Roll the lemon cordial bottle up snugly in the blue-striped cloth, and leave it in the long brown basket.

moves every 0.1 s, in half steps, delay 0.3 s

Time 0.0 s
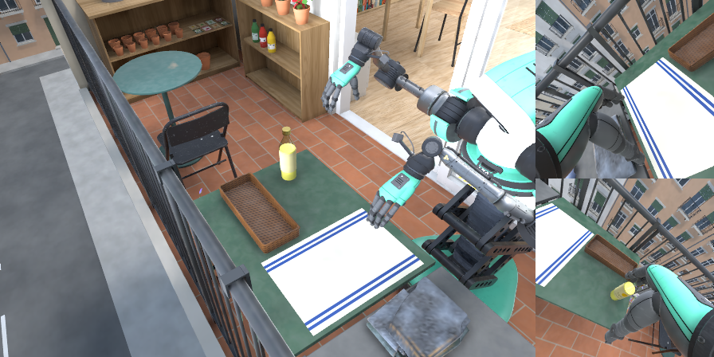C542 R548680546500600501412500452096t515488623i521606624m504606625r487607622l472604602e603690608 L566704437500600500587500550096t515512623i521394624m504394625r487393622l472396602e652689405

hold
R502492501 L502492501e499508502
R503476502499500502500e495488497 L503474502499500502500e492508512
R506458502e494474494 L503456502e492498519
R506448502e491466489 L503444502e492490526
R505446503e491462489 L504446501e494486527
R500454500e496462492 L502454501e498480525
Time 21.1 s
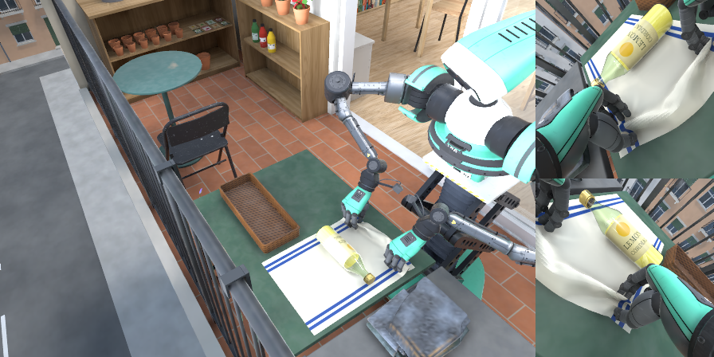C542 R554764479500600499425499434017t515526625i524558626m506558625r490540566l478539560e545678568 L580764437500600500593500536027t515480625i521438625m504438625r488443622l472439609e676725401

R495508497t500506500m500495500 L492508494t500493500i500504500m500504500r500505500l500505500
R493510496t500508500m500495500 L492508494t500491499i500504500m500504500l500505500
R492508494t501509499 L492508494t500491499i500504500m500504500l501505500
Rt501511499 L493508496t500491499i500504500m500504500
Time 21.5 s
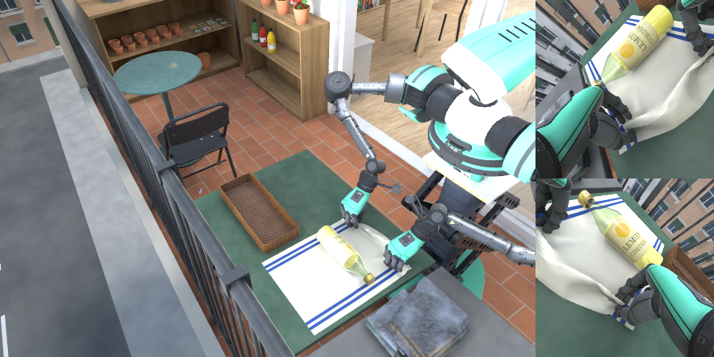C542 R553764478500600500425500434005t515531625i524550626m506552625r490540566l478539560e545678567 L579764436500600500593500536017t515475625i521443625m504443625r488450622l472445609e675725402

Rt501511499 Lt500492500i500504500m500504500
Rt502514496i499497499m500495498r500500499l501500499 Lt501492500i500504500m500504501
Rt503528489i497491496m498489493r500500497l501501498 Lt501492499i500504499m500505500
R496508499t505540479i494485492m497483488l501500497 Lt501490499
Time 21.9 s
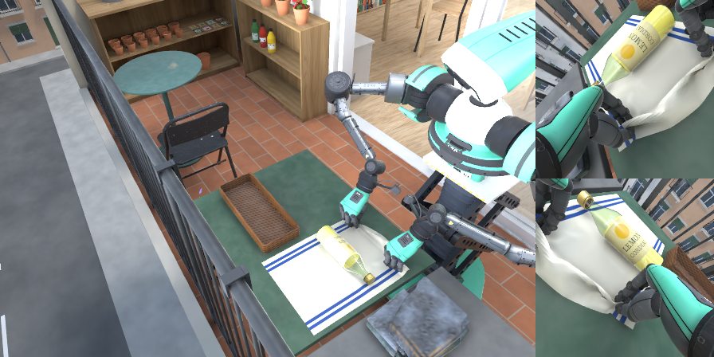C542 R552763477500600500425500434000t514534626i523546624m506548626r490540566l478539560e545678567 L578764436500600500593500536006t514469625i521448625m504448625r488453622l473451609e674725402

Rt506543477i493484491m496482488r500500497l501500497 Lt500491499
Rr500500497 L498510496t501490499
Ri493485492r500500497l500500497 Li500502499
Rm497481488r500500497 Lt502478492i499509496m500504498
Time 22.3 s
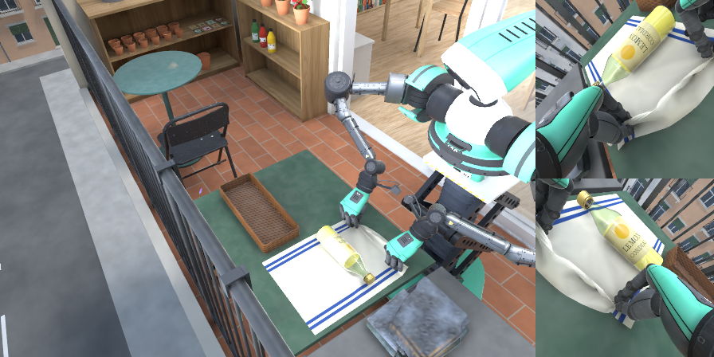C542 R552763477500600500425500434000t514536626i524545624m508548626r490540564l479539558e545678567 L578764436500600500593500536000t514466625i521452625m504453625r488453622l473452609e674725402

Rr500500497l500500498 Lt504465484i498516493m501508496
Rr500501497l500501498 Lt506456476i497521489m501510494
R494496498 L494500494
R488478497r499501498l500501498 L491482489t506457477
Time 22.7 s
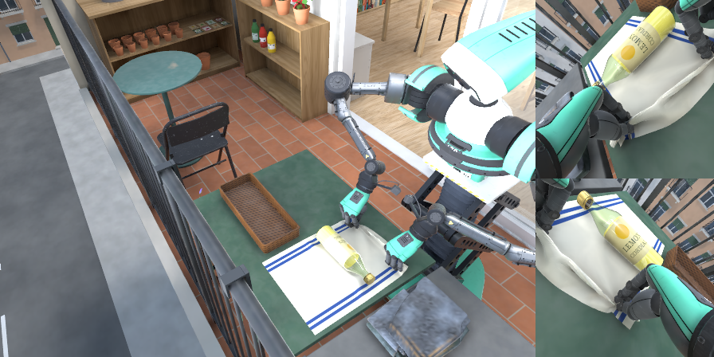C542 R552763477500600500425500434000t513537625i524545624m506548626r490540560l479539555e545678566 L578763436500600500593500536000t515465626i522452625m504454625r488453622l473452609e674725402

R483460493r499501498 L486462486
R481448492l500501499 L483448486
R479442491r500501499e504464508 L481442485
R476440489r500502499l500501499 L480440484
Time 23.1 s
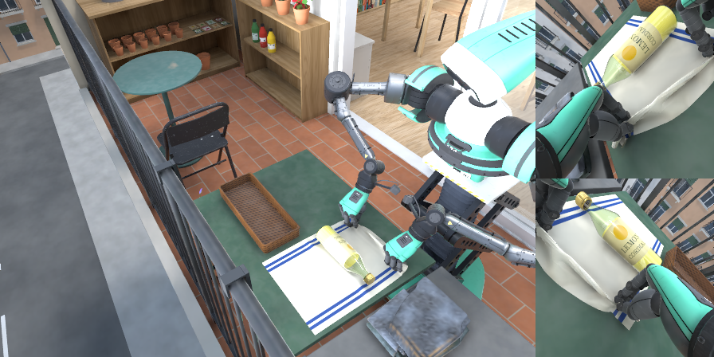C542 R551762477500600500425500434000t513537625i524545624m507548626r490541558l479540552e545677567 L577762435500600500593500536000t514463626i521452625m505454625r488453622l473452609e673725402

R477442487 L478442486
R479450488 L479450488
R486466493 L487464491
R493484496 L493482496
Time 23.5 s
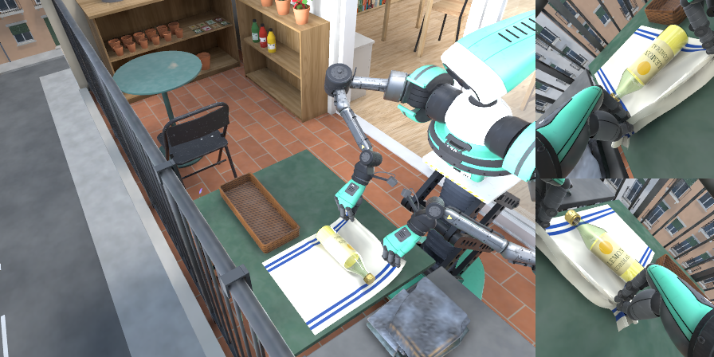C542 R547750475500600500425500434000t514538625i524545624m507548626r490542556l478541551e546671569 L573751432500600500593500536000t514463626i521452625m505454625r488453622l473452609e668722400

L498496499498500499500
hold
hold
hold
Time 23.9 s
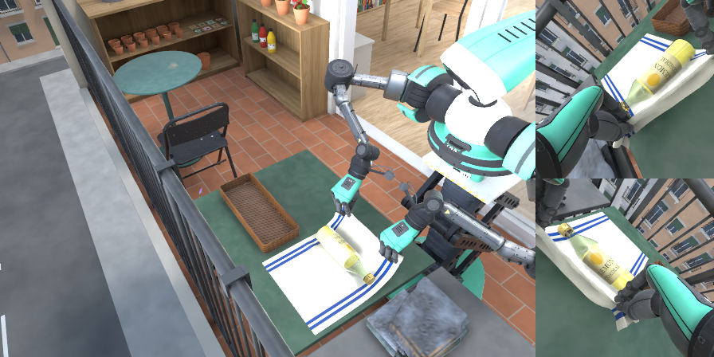C542 R544743473500600500425500434000t514538625i524545624m507548626r490543556l478542550e547668570 L569743430500600500593500536000t514463626i521452625m505454625r488453622l473452609e664720399

hold
hold
hold
hold
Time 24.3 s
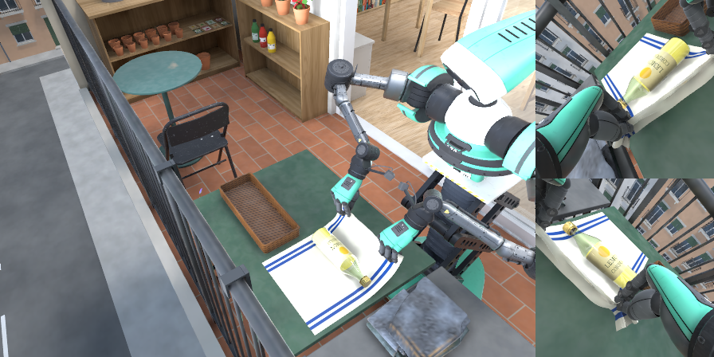C542 R544743473500600500425500434000t514538625i524545624m507548626r490543556l478542550e547668570 L569743430500600500593500536000t514463626i521452625m505454625r488453622l473452609e664720400

hold
hold
hold
R500498500500498500500
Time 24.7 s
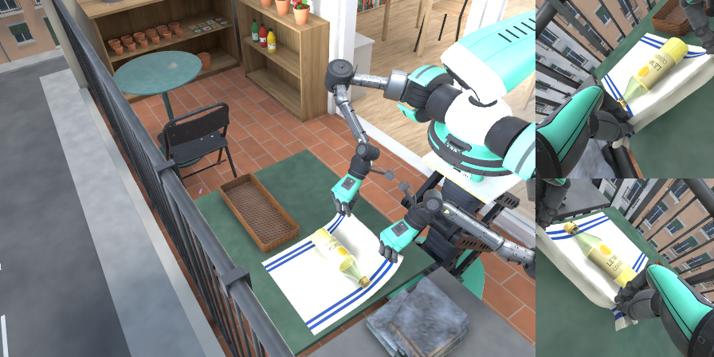C542 R544743473500600500425500434000t514538625i524545624m507548626r490543556l478542550e547668570 L569743430500600500593500536000t514463626i521452625m505454625r488453622l473452609e664720400

hold
B502500500
B507500500
B515500500
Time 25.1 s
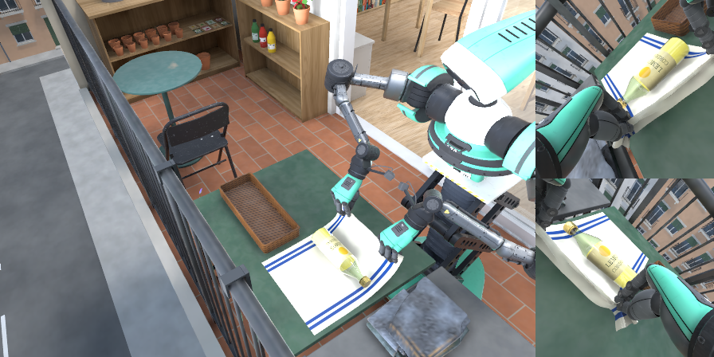C542 R544743473500600500425500434000t514538625i524545624m507548626r490543556l478542550e547668570 L569743430500600500593500536000t514463626i521452625m505454625r488453622l473452609e664720400

B524500500
B530500500
B533500500
B533500500
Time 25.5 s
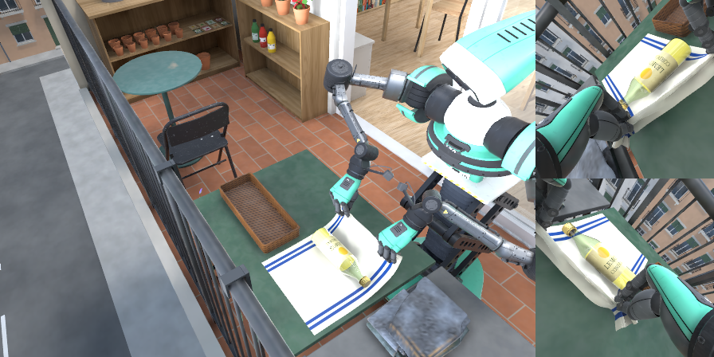C542 R542742472500600500425500434000t514538625i524545624m507548626r490543556l478542550e544668568 L567743429500600499593500536000t514463626i521452625m505454625r488453622l473452609e661720398

B530500499
B523500499
B515500500
R505498503
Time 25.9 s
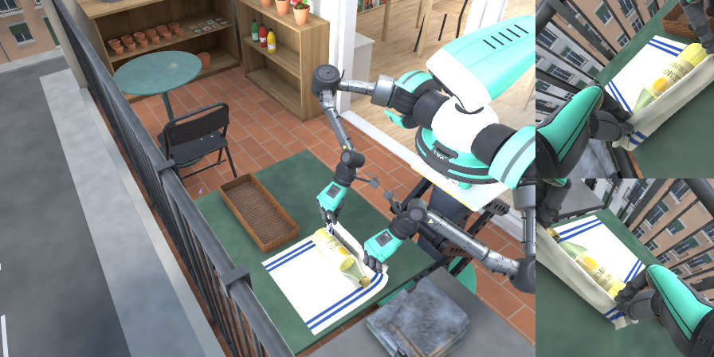C542 R529743464500600500425500434000t514538625i524545624m507548626r490543556l478542550e533668561 L555743421501600500593500536000t514463626i521452625m505454625r488453622l473452609e650720391

hold
hold
hold
hold
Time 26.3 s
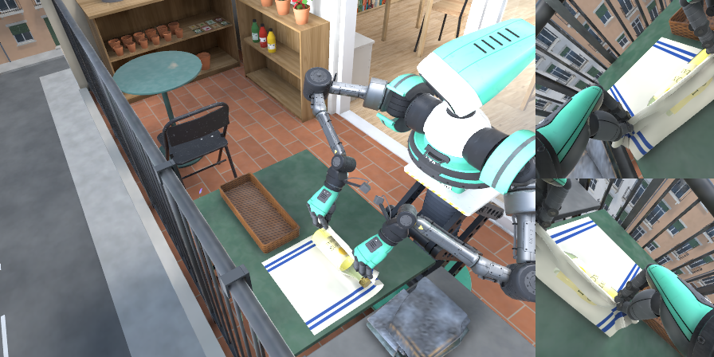C542 R523743461500600500425500434000t514538625i524545624m507548626r490543556l478542550e527668558 L549743417501600500593499536000t514463626i521452625m505454625r488453622l473452609e644720387

hold
hold
hold
hold
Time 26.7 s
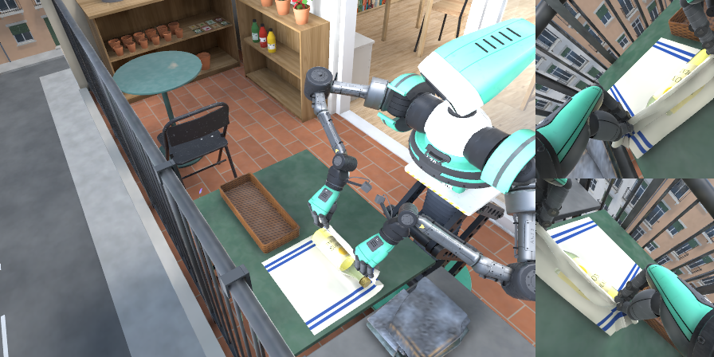C542 R524743461500600500425500434000t514538625i524545624m507548626r490543556l478542550e527668558 L549743418500600500593500536000t514463626i521452625m505454625r488453622l473452609e644720387

hold
hold
R482498488 L482498491
R465498477 L464496478
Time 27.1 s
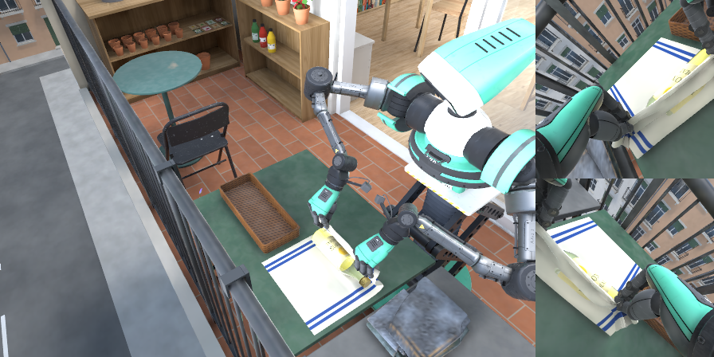C542 R524743461500600500425500434000t514538625i524545624m507548626r490543556l478542550e527668558 L550743418500600500593500536000t514463626i521452625m505454625r488453622l473452609e644720387

R456500473 L456498473
R456504473 L456504473
R462510474 L460508478
R467514478e497500476 L467514481
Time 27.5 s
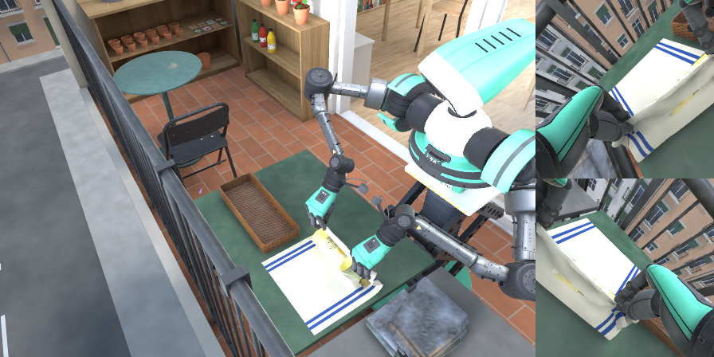C542 R520742459500600500425500434000t514538625i524545624m507548626r490543556l478542550e527668556 L546743416501600499593500536000t514463626i521452625m505454625r488453622l473452609e641720388

R473520482 L472520484
R476522486 L478524486
R479526488 L480524487
R482522488 L483522489
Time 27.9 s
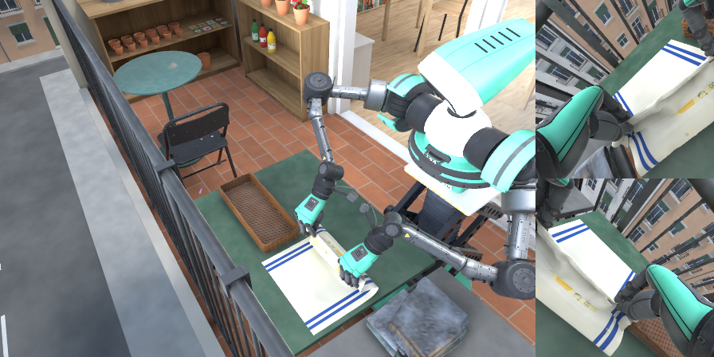C542 R512745453500600500425501434000t513538625i524545624m507548626r490543556l478542550e526669551 L537744411501600500593499536000t514463626i521452625m505454625r488453622l473452609e636720389

R490514493 L489514495
R496504499 L497506498502500501500
hold
hold
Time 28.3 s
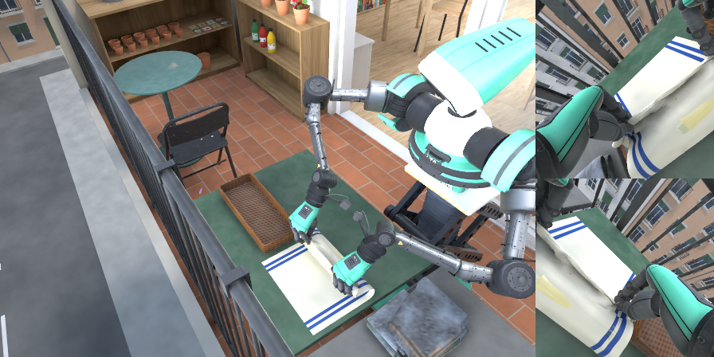C542 R507750451500600500425500434000t514538625i524545624m507548626r490543556l478542550e525671547 L533750408501600500593499536000t514463626i521452625m505454625r488453622l473452609e634721391

R500500500
L500498500
hold
Rt506537480i494487493m497484489r500500501l500500501 L498498499t505461480i498518491m500507495r500499500l499498500
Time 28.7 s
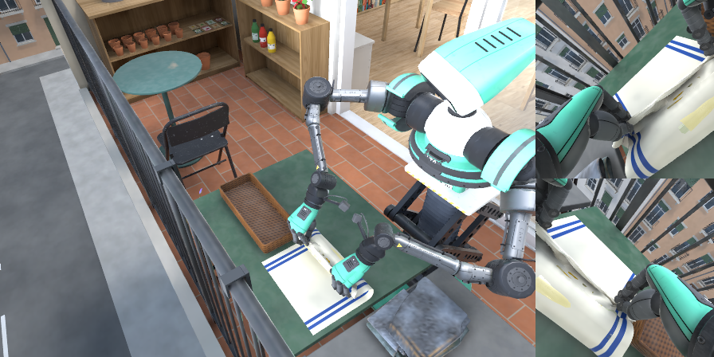C542 R507750450500600500425500434000t514538625i524545624m507548626r490543556l478542550e525672547 L532750408500600500593500536000t514463626i521452625m505454625r488453622l473452609e634721391

R497498498t504519491i499501499m499498495r500498503l501499503 L497498498t503479491i500504498m499495499r499492500l498492501
R493498496t502495499i502519503m500516500r500497506l501498507 L493500496t501504498i500486501m499478503r499482500l498481501
R492500494t501484500i500525501m500522500r500498508l501498507 L492500494t500516500i500480501m498481501r500479500l500480500
R492500494t501479501i499523500m500521501r500499506 L492500497t500521500i499480500m499487499r501486500l501487499
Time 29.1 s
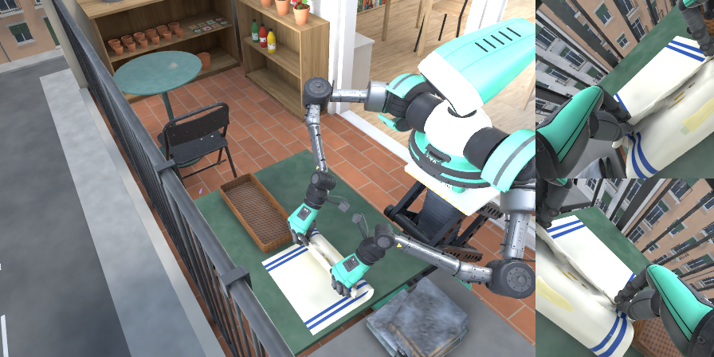C542 R506750450500600500425500434000t514538625i524545624m507548626r490543556l478542551e525672547 L532750407500600500593500536000t514463626i521452625m506454625r488453622l473451609e634721391

R493500496t500487500i499511499m500510500r500500504 L492498497t500513500i500488499m499492498r501492500l501492499
R493488496l500500501 L493488496t500504500i500496499
R495464497t500499500m500499500l500500501 L496464495m500496501l501497500
R495444497i500499500 L507442490499500502500
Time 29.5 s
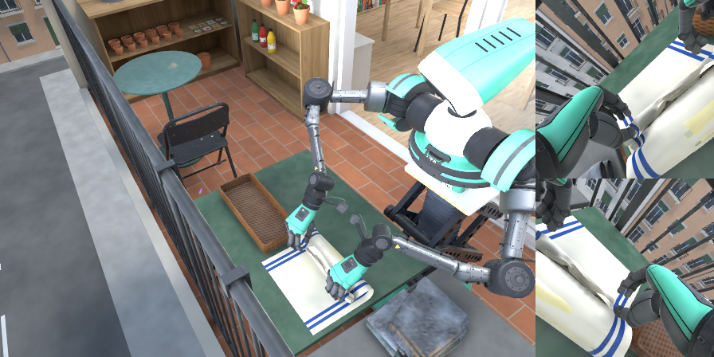C542 R505750449500600500425500434028t515526624i524568625m507569625r490540564l479539558e525672546 L531750407500600500593500536026t515474625i521433626m505434625r487432622l472431610e633721391

R497440498t500501500e504470508 L528430480
R498452499t500501500 L551438467498500503500
R501474498 L571454456498500503500e572474464
L584468450499500504500
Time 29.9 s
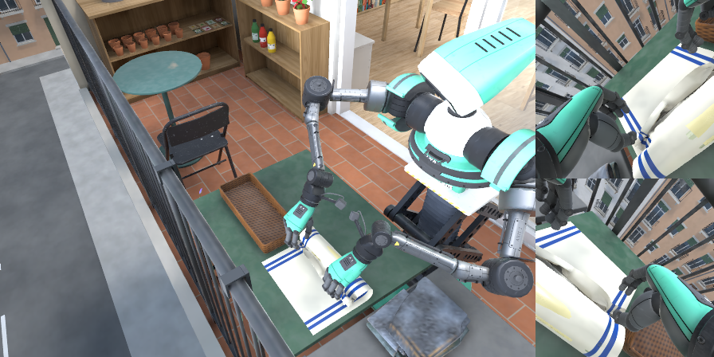C542 R503744448500600500425500434035t515521624i524572625m506571625r490540566l479539559e525670546 L530744405500600500593500536035t515478625i521429625m504428625r488428622l473426609e632719390

L588474448499500504500
L591476447498500503500
L589474446497500505500
L581476451499500504500
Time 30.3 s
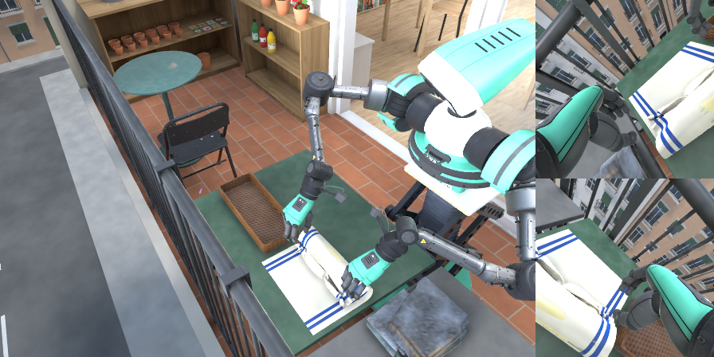C542 R503738448500600500425500434034t515522624i524571625m506571625r490540566l479539560e526666547 L543733397497600499593504536035t515478625i521429625m504428626r488428622l473426609e645714383

L568480459501500503500
L548486472499500502500
L522494488
hold
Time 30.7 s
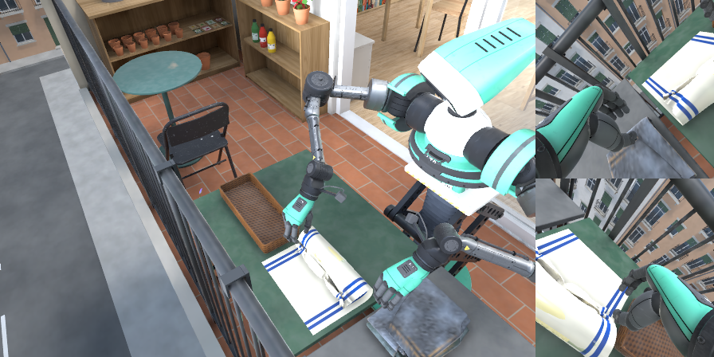C542 R503738448500600500425500434034t515522624i524571625m506571625r490540566l479539560e526666547 L561728386493600497593508536035t515478625i521429625m504428626r488428622l473426609e668704380

hold
hold
hold
hold
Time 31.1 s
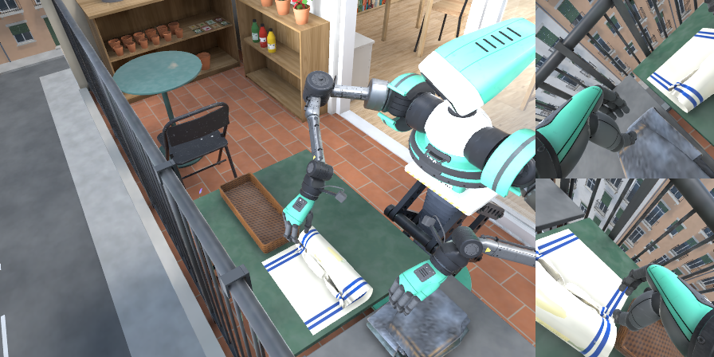C542 R503738448500600500425500434034t515522624i524571625m506571625r490540566l479539560e526666547 L568726382492600496593509536035t515478625i521429625m504428626r488428622l473426609e677696379

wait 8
Rt502501500i500503501
Rt523512499i501512501m500509503r500499504
Rt545532489i502541494m500527504r499504528l500499510
Rt548550472i503561478m499561492r495541552l494515537
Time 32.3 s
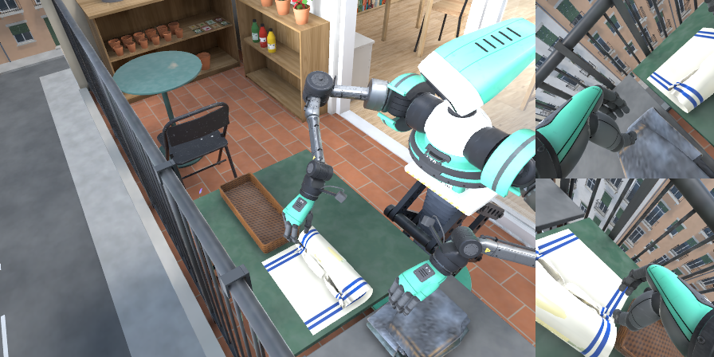C542 R503738448500600500425500434034t515522624i524571625m506571625r490540566l479539560e526666547 L567726382492600497593509536035t515478625i521429625m504428626r488428622l473426609e677697379

Rt525560459i502554471m498563481r493594533l483556541
Rt495552460i500527481m498543479r494596500l480577516
Rt486530477i500509491m499517487r498555482l484562489
Rt490512492i500504496m499510490l495527485
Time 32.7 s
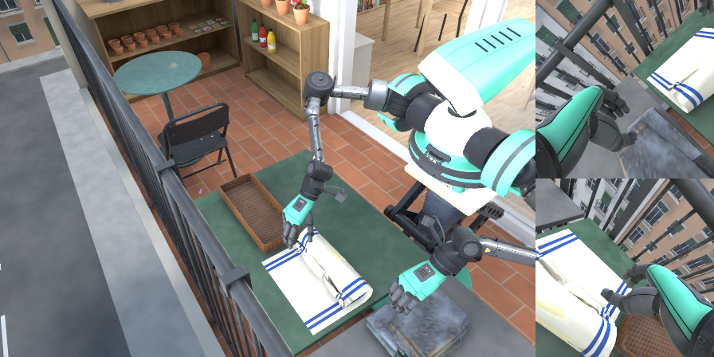C542 R503738448500600500425500434042t561551614i526613619m506604629r489547599l479539576e526666547 L567726382492600497593509536035t515478625i521429625m504428626r488428622l473426609e677697379

Rt495504498r500507493l501511491
Rt496502500m500505495r500505495l502505495
Rt497501499r499504496l502503496
Rt499501499l501502498
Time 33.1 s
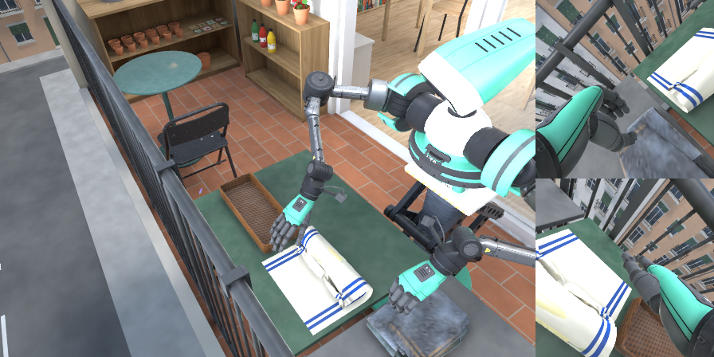C542 R503738448500600500425500434029t559602575i527642598m505649607r483639603l458617590e526666547 L567726382492600497593509536035t515478625i521429625m504428626r488428622l473426609e677697379

Rr500501499l500502497
hold
hold
hold
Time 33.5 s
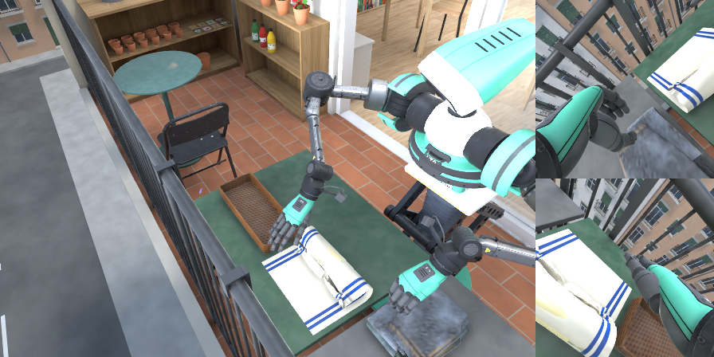C542 R503738448500600500425500434030t555604575i527644597m504654602r482644598l460621587e526666547 L567726382492600497593509536035t515478625i521429625m504428626r488428622l473426609e677697379

hold
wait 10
R522512503496504507500
R547526505490508515500
R571540509487510520500
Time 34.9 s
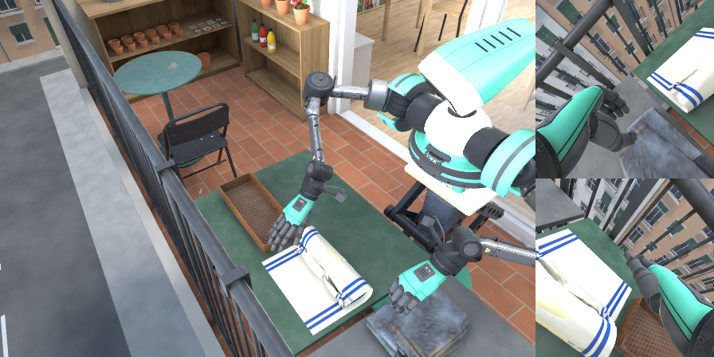C542 R503738448500600500425500434030t556604574i527644597m504654602r483645597l461621588e526666547 L567726382492600497593509536035t515478625i521429625m504428626r488428622l473426609e677697379

R583544510483510522500
R588548508481510525500
R588550508481512525500e496550456
R588552506481512525500e498556438
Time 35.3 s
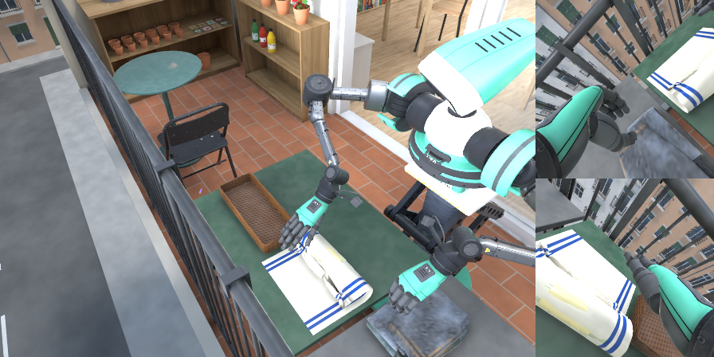C542 R514744449489599493422487439030t556604574i527644597m504654602r483645597l461621588e525669547 L567726382492600497593509536035t515478625i521429625m504428626r488428622l473426609e677697379

R583550505482512524500e503566430
R569552505488508518500e509564436
R549552506491506513500e511552447
R526550505
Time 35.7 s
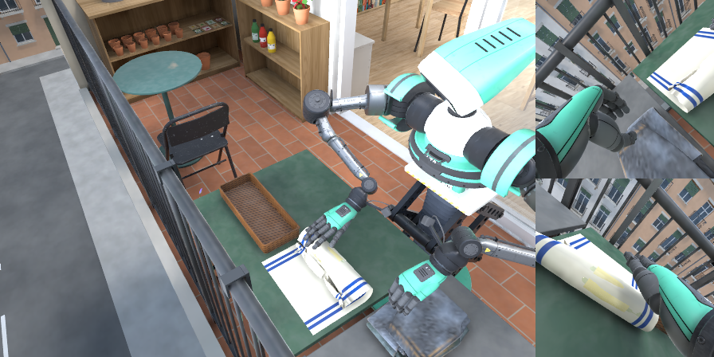C542 R531754450469593480422463449030t556604574i527644597m505654602r483645597l461621588e524680540 L567726382492600497593509536035t515478625i521429625m504428626r488428622l473426609e677697379

R511542505
R502524501 L500498500
R502508501
hold
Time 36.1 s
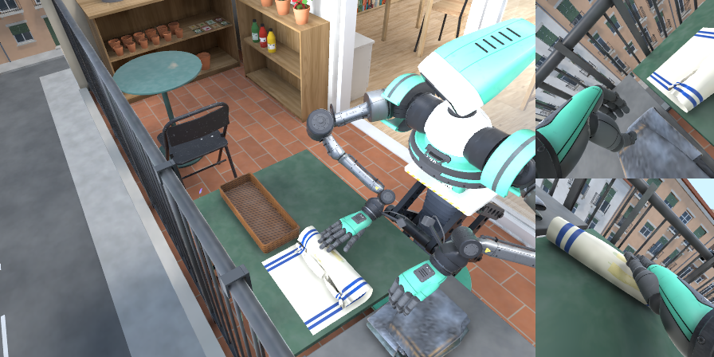C542 R539764451461589476424454454030t556604574i527644597m505654602r483645597l461621588e526691529 L567726382492600497593509536035t515478625i521429625m504428626r488428622l473426609e677697379

Ri500498502r500498502
Rr500498503
hold
Ri500498503
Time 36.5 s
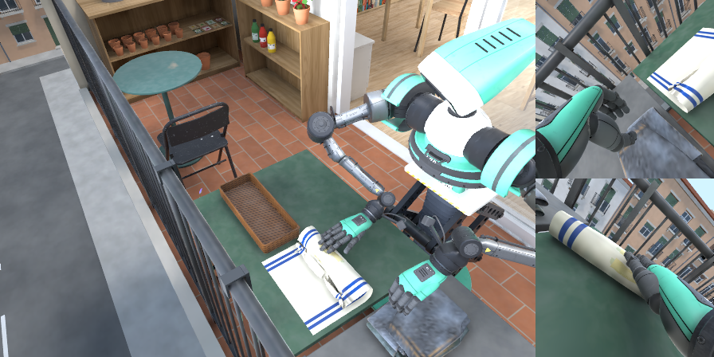C542 R540766451461589476424454454030t556604574i527645595m505654602r482646596l461621588e527693528 L568726382492600496593509536035t515478625i521429625m504428626r488428622l473426609e677697379

R492502494
R474502485i500497503r500497503
R457504474i500498502
R442504464i500498503
R433504460
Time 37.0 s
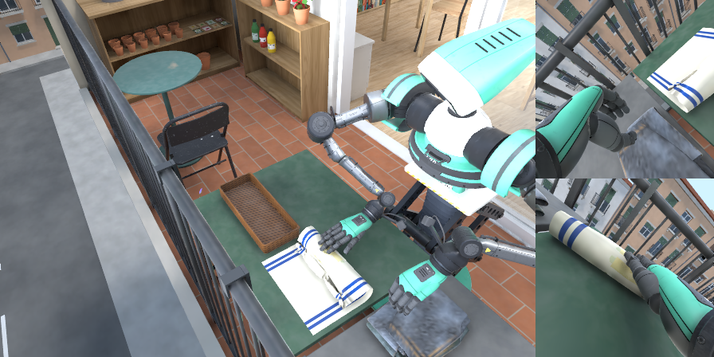C542 R539766450461589476424454454030t556604574i527645596m505654602r482646596l461621588e527693528 L568726382492600496593509536035t515478625i521429625m504428626r488428622l473426609e677697379

R430504458i500500499r500501499
R428504457i500502497l499499500
R428504457t500499501i500502498l499500499
R427506458t500499502l499499499
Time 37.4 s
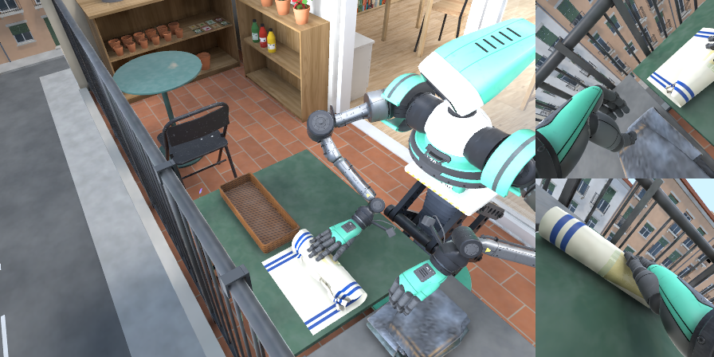C542 R528766444460589477424454454029t556604574i527643598m505654602r482643599l461624584e527692529 L568726382492600496593509536035t515478625i521429625m504428626r488428622l473426609e677697379

R429504459i500502497l499500498
R429506459t499499503i500502497l500500499
R427506458t499499503i500500499l501500500
R427506458t498499502i500499501l500503497
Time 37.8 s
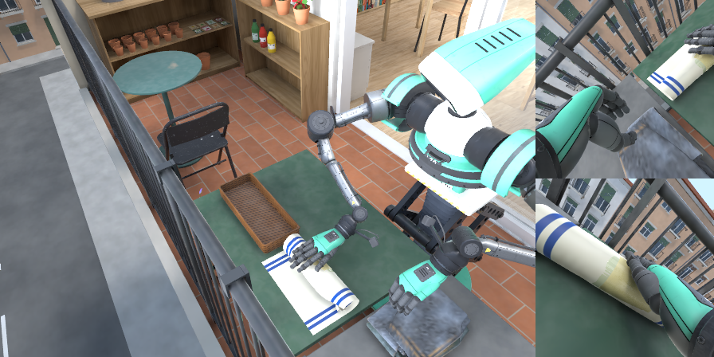C542 R513766434461589476424454454029t556605573i527643597m505654602r482644598l460621587e527692528 L568726382492600496593509536035t515478625i521429625m504428626r488428622l473426609e677697379

R429506459
R429508459l499503496
R431506459499500502500t500500501l500500499
R440504464t502499500
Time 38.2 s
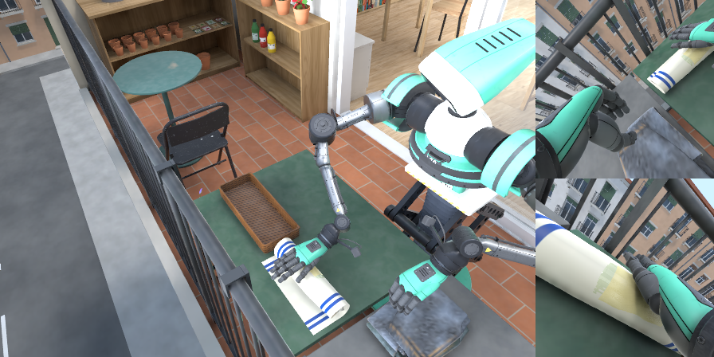C542 R499765425461589477424455454030t555604575i527644596m505654602r482644598l461620589e528693523 L568726382492600496593509536035t515478625i521429625m504428626r488428622l473426609e677697379

R450502471t500501500l500499500
R463502480t500500499l499503496
R481502489
hold
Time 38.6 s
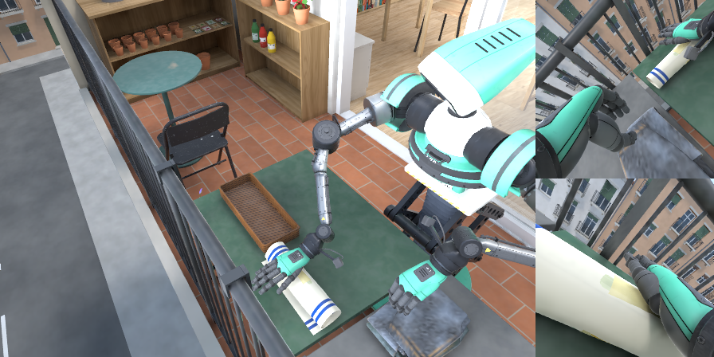C542 R485766417462590477423456454030t555603576i526643597m505654602r482644598l461620589e531696516 L568726382492600496593509536035t515478625i521429625m504428626r488428622l473426609e677697379

Rt501500499
hold
hold
hold
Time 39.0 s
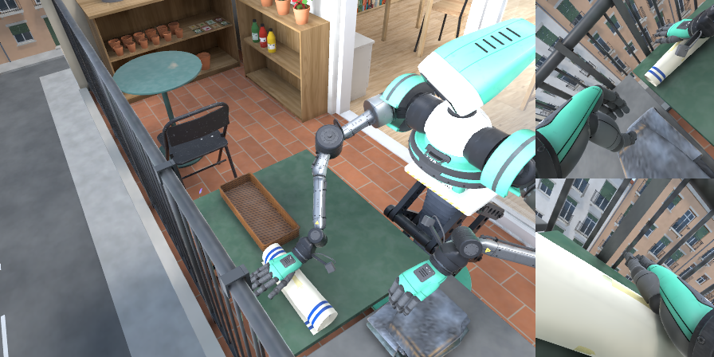C542 R480766415462589477424455454030t555603575i526643597m505654602r482644598l461621588e533697513 L567726382492600496593509536035t515478625i521429625m504428626r488428622l473426609e677697379

R508476506
R522456514e481466528
R548460532e477464542
R578480550e477478552
R592494557e482490553
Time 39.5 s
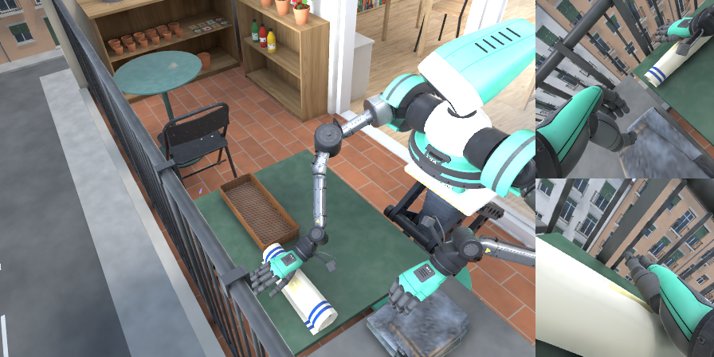C542 R481763415461589477424455454030t556604574i526643597m505654602r482644598l461621588e532697514 L567726382492600497593509536035t515478625i521429625m504428626r488428622l473426609e677697379

R592500557500500500500e486496546
R584508554e493502536
R573520546e498510525
R544532527e502516508
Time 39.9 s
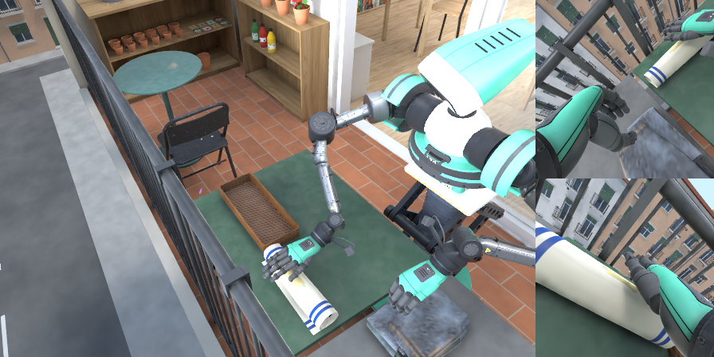C542 R497759425461589476424454454030t556604574i526643597m505654602r482644598l461621588e528691524 L568726382492600497593509536035t515478625i521429625m504428626r488428622l473426609e677697379

R518538509e505520496
R503526502
R500510500
hold
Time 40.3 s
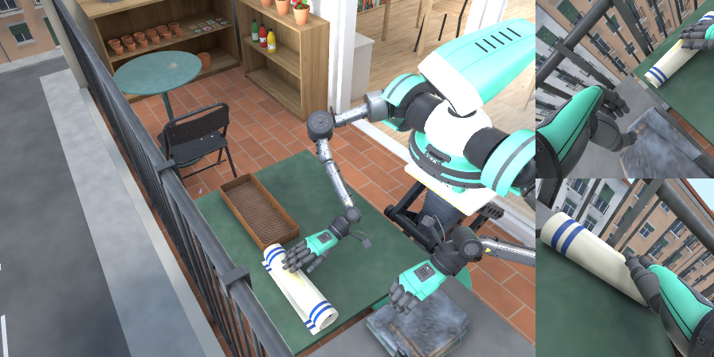C542 R510764433460589476424454454030t556604574i526643597m505654602r482644598l460621588e527693529 L568726382492600496593509536035t515478625i521429625m504428626r488428622l473426609e677697379

hold
Rr500498503
Ri500498503r500497503
hold
R492504494i500497503m500499501r500497504
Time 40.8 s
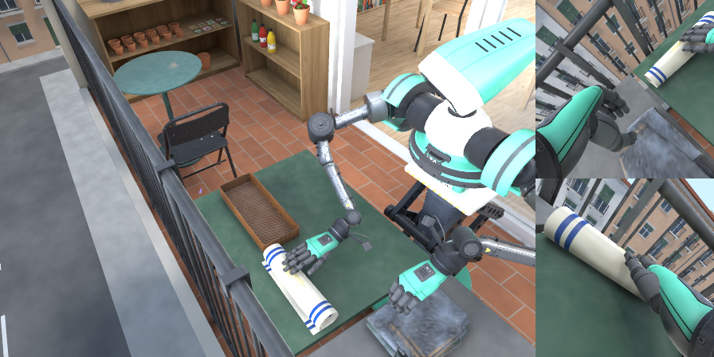C542 R510766433460588476424453454031t556604574i527645595m505654601r482646596l460621588e527695529 L568726382492600496593509536035t515478625i521429625m504428626r488428622l473426609e677697379

R474504485i501497503r500497504
R454504472i501497503r500496504
R437504460i500497503r500496504l500500499
R426504455i500499501r500498501l500499500
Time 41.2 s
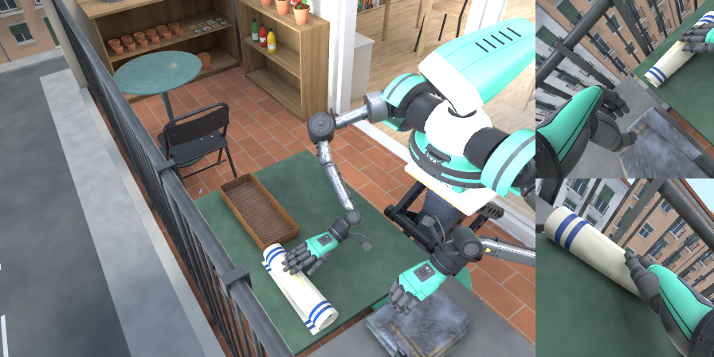C542 R509766432460588476424453454031t556604574i527645596m505653602r482646596l460621587e527695528 L568726382492600496593509536035t515478625i521429625m504428626r488428622l473426609e677697379

R423506453i500501499r500501499l499499500
R425506454t500500501i500502498r500503497
R427506458l499499499
R434504463t499500502l499499498
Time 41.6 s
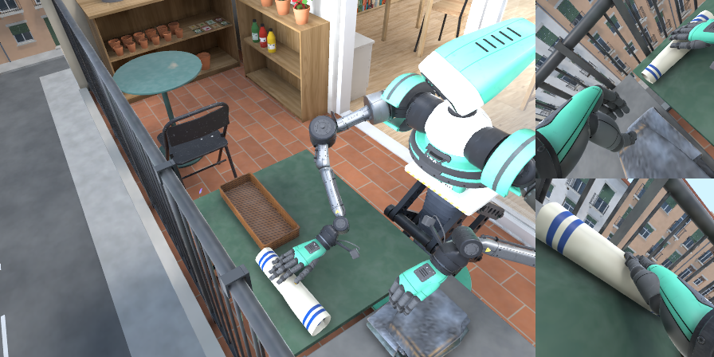C542 R497766425459588476425453454028t556604574i527641599m505653602r483642600l461623585e529696524 L568726382492600496593509536035t515478625i521429625m504428626r488428622l473426609e677697379

R445504470l500500499
R465504481t498499503l500501498
R484504492t499499503
hold
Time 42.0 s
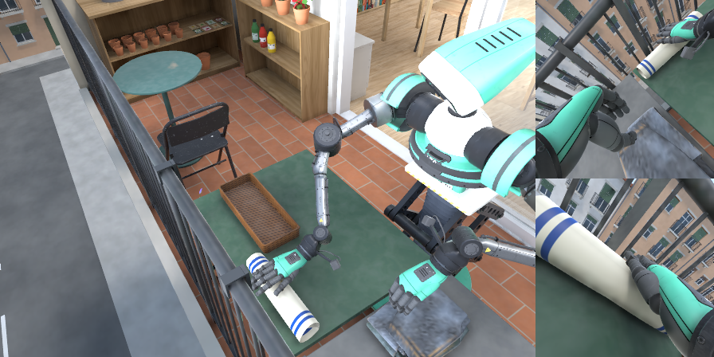C542 R482765416461589476424454454029t557604573i527643597m505653602r483645597l460622587e532698515 L568726382492600496593509536035t515478625i521429625m504428626r488428622l473426609e677697379

L500500500
Rt501499501
R499506502t500499501
hold
